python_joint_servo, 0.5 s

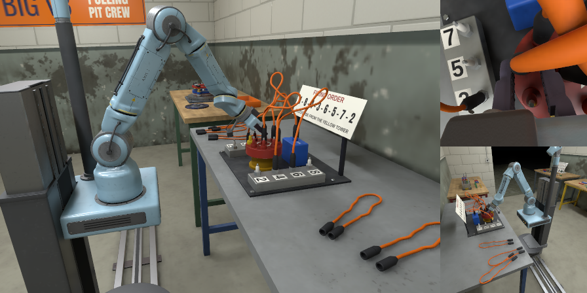R joints 5 24 21 123 -126 27 122, 594 72 978, 71 -7 -70, -9 -100 1, 25. Torso joints 490. Base. Camera 196 -946 1297, 21 92 -33, 97 -23 -3
arm.servo_j([0.087, 0.422, 0.367, 2.153, -2.207, 0.468, 2.133])
arm.gripper.move(0.025)
torso.move(0.490)
base.move(0.000, 0.000, 0.000)

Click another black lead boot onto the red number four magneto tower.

arm.servo_j([0.065, 0.389, 0.354, 2.165, -2.144, 0.457, 2.088])
